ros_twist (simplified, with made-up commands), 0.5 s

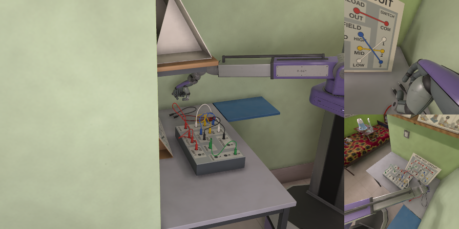R 592 -656 930, 18 15 -97, 48 -87 -4, 7, tips 17 29 104, 18 67 105, 6 36 86, -8 31 78, -18 32 70. Base. Camera 1866 964 1928, -53 -71 -47, -80 60 0

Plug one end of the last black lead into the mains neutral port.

twist: {linear: {x: -0.034, y: -0.076, z: -0.150}, angular: {x: -0.06, y: 0.19, z: -0.45}}
gripper: {position: 0.007}
thumb: {thumb_x: 0.000, thumb_y: 0.000, thumb_z: 0.000}
index: {index_x: 0.000, index_y: 0.000, index_z: 0.000}
middle: {middle_x: 0.000, middle_y: 0.000, middle_z: 0.000}
ring: {ring_x: 0.000, ring_y: 0.000, ring_z: 0.000}
little: {little_x: 0.000, little_y: 0.000, little_z: 0.000}
cmd_vel: {linear: {x: 0.000, y: 0.000}, angular: {z: 0.000}}
